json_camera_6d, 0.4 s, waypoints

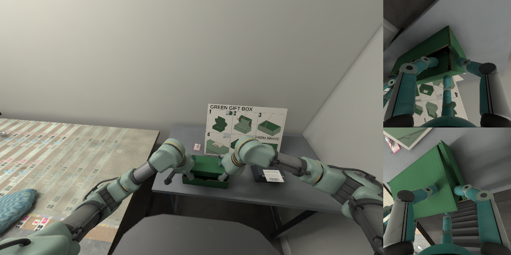R 150 202 644, -16 55 82, 39 80 -45, 41, tips 0 -31 146, 22 12 145, -25 15 146. L -13 190 657, 23 45 86, -97 0 25, 44, tips 0 30 147, 25 -15 147, -26 -15 147. Base. Head 6 41. Camera 681, 0 -75 -66
{"right": {"position": [0.150, 0.202, 0.644], "rotation": [0.906, -0.246, 0.344, 0.391, 0.800, -0.455], "gripper": 0.041, "thumb": [0.000, -0.031, 0.146], "index": [0.022, 0.012, 0.145], "middle": [-0.025, 0.015, 0.146]}, "left": {"position": [-0.013, 0.190, 0.657], "rotation": [-0.110, 0.891, -0.440, -0.968, 0.005, 0.251], "gripper": 0.044, "thumb": [0.000, 0.030, 0.147], "index": [0.025, -0.015, 0.147], "middle": [-0.026, -0.015, 0.147]}, "base": [0.000, 0.000, 0.000], "head": [0.100, 0.720]}

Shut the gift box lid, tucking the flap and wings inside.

{"right": {"position": [0.150, 0.203, 0.645], "rotation": [0.906, -0.245, 0.344, 0.390, 0.798, -0.459], "gripper": 0.026, "thumb": [0.000, -0.024, 0.145], "index": [0.021, 0.011, 0.144], "middle": [-0.021, 0.008, 0.144]}, "left": {"position": [-0.013, 0.190, 0.657], "rotation": [-0.110, 0.891, -0.441, -0.968, 0.005, 0.251], "gripper": 0.043, "thumb": [0.000, 0.030, 0.147], "index": [0.025, -0.015, 0.147], "middle": [-0.026, -0.015, 0.147]}, "base": [0.000, 0.000, 0.000], "head": [0.101, 0.720]}
